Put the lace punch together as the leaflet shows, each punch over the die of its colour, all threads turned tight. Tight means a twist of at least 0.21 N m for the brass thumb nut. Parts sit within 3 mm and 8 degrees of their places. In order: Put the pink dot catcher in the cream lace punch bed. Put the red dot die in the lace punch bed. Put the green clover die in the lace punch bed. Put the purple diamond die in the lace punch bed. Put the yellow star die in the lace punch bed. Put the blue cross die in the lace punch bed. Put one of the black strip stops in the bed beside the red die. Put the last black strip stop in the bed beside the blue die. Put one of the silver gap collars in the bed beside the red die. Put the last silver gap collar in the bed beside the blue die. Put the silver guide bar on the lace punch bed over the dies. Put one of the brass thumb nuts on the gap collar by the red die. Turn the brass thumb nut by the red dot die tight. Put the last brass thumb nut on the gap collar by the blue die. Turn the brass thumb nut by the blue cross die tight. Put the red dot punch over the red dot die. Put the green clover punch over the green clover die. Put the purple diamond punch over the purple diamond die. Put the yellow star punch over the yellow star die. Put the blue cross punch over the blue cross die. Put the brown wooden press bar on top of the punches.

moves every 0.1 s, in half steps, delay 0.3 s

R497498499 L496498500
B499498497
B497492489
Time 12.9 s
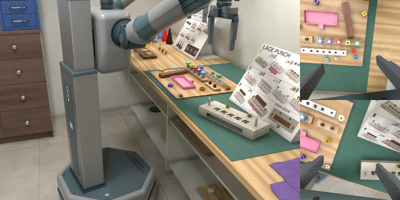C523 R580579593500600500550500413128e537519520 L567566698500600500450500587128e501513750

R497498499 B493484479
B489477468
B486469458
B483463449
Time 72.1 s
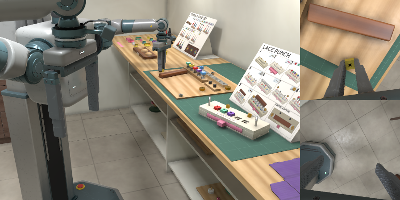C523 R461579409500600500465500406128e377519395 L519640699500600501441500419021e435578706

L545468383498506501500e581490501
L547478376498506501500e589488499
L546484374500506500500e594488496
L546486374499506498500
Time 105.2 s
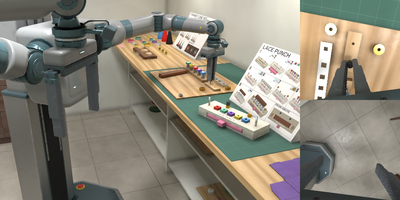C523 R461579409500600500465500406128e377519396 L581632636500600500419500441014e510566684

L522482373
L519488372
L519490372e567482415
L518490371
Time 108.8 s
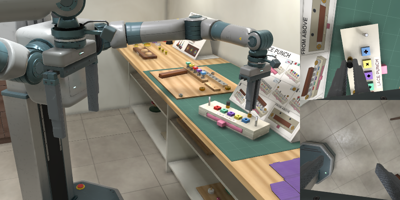C523 R461579409500600500465500406128e377520395 L600626529500600500419500441014e551559599

L498516504
L499510503
L499504503
hold
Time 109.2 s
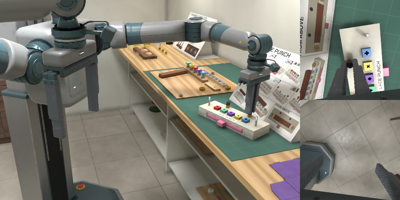C523 R461580409500600500465500406128e377520395 L600630529500600500419500441014e551561599

hold
L499500503
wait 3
L499500503500500500512
hold
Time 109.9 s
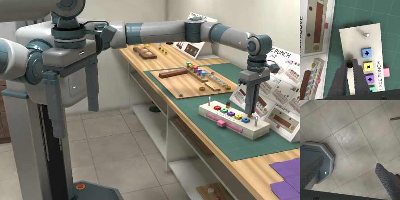C523 R461580409500600500465500406128e377519395 L600630529500600500419500441014e552562599

hold
hold
L498488501
L497470502
L492454510
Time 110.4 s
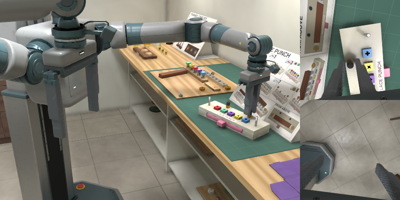C523 R461579409500600500465500406128e377520395 L600630529500600500419500441026e552562599

L476448529
L456454554500500500510
L436468578
L423480595
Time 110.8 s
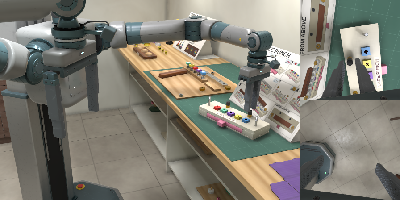C523 R461580409500600500465500406128e377520395 L599625529500600500419500441026e551560599

L415492602
L414496603
L413500602
L414502603
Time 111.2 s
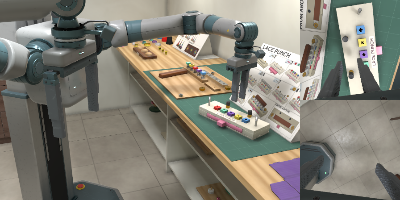C523 R461579409500600500465500406128e377520395 L588620542501600500419501441036e550556615

L414504603e457502609
L414504603
L411504603
L411506603
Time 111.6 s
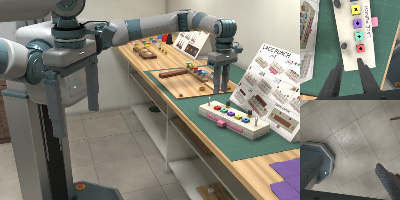C523 R461579409500600500465500406128e377520395 L574620560501600500419501441036e544557637

L413508602
L414512601
L414520601
L418530596
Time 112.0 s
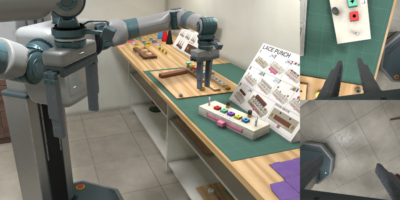C523 R461579409500600500465500406128e377519395 L559621577501600500419501441036e535558656

L430544584
L446550564
L466546540
L482536521
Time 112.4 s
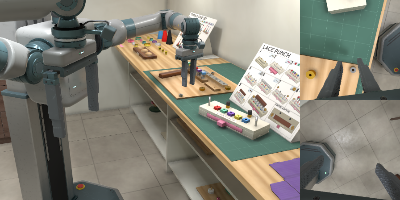C523 R461579409500600500465500406128e377519395 L544625594501600500419501441036e522562673

hold
L497508502
hold
hold
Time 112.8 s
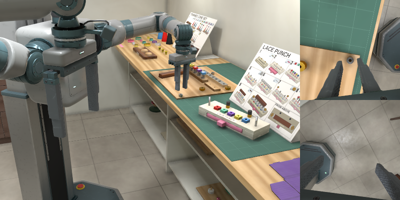C523 R461579409500600500465500406128e377519395 L539633601500600500419500441036e514566681

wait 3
L499498498e502490499
Le503494498
hold
hold
